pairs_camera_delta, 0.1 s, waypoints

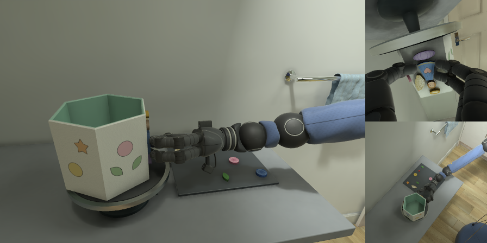R -76 57 497, -97 7 -21, 22 8 -97, 37, tips 0 -31 159, 15 28 160, -15 28 160. Camera 408, 2 -91 -42

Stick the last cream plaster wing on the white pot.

position x=+2 y=+1 z=+1 rotation rx=+0.0 ry=+0.3 rz=+0.0 grip=+1 thumb thumb_x=+0 thumb_y=+0 thumb_z=+0 index index_x=+0 index_y=+0 index_z=+0 middle middle_x=+0 middle_y=+0 middle_z=+0
